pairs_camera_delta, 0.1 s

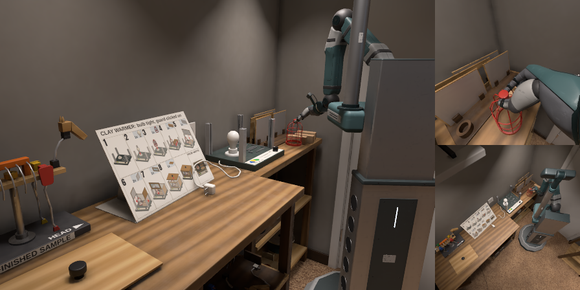R 424 -131 1713, -71 58 41, 33 -25 91, 6, tips 15 33 124, 16 65 125, 7 44 70. Base. Camera 471, 0 -96 -27

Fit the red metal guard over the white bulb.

position x=-6 y=-40 z=-15 rotation rx=+0.0 ry=-1.0 rz=-0.3 grip=-6 thumb thumb_x=+4 thumb_y=+28 thumb_z=-12 index index_x=+4 index_y=-28 index_z=-12 middle middle_x=+0 middle_y=+0 middle_z=-3 | base forward=+0 left=+0 turn_left=+0.0
